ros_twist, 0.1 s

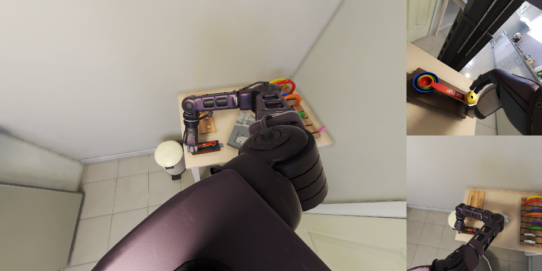R 324 -183 44, 0 0 -100, -73 69 0, 33, tips 13 16 104, 20 62 105, 6 62 106, -8 34 55, -18 33 50. Base. Head -40 62. Camera 100 -45 628, 36 -31 -88, -65 -76 0

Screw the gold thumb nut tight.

twist: {linear: {x: 0.004, y: -0.004, z: 0.003}, angular: {x: -0.02, y: 0.03, z: 0.35}}
gripper: {position: 0.034}
thumb: {thumb_x: 0.000, thumb_y: 0.000, thumb_z: 0.000}
index: {index_x: 0.000, index_y: 0.000, index_z: 0.000}
middle: {middle_x: 0.000, middle_y: 0.000, middle_z: 0.000}
ring: {ring_x: 0.000, ring_y: 0.000, ring_z: 0.000}
little: {little_x: 0.000, little_y: 0.000, little_z: 0.000}
cmd_vel: {linear: {x: 0.000, y: 0.000}, angular: {z: 0.00}}
head: {pan: 0.00, tilt: 0.00}
